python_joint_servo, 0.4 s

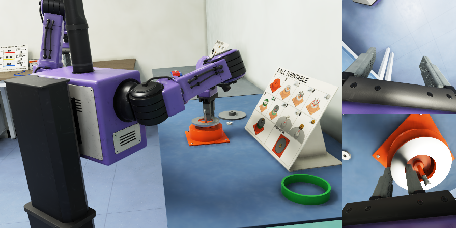R joints 105 24 69 77 -45 -95 -23, 579 -109 942, 0 0 -100, -98 -18 0, 30. L joints 170 -9 -48 105 41 -89 -24, 358 473 1158, 0 0 -100, 0 100 0, 94. Torso joints 730. Base. Camera -579 -850 1385, 74 61 -30, 62 -78 -7
right.servo_j([1.829, 0.420, 1.206, 1.345, -0.784, -1.651, -0.397])
right.gripper.move(0.030)
left.servo_j([2.961, -0.159, -0.832, 1.837, 0.707, -1.556, -0.425])
left.gripper.move(0.094)
torso.move(0.730)
base.move(0.000, 0.000, 0.000)

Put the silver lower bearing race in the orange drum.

right.servo_j([1.820, 0.420, 1.201, 1.345, -0.794, -1.639, -0.401])
right.gripper.move(0.000)
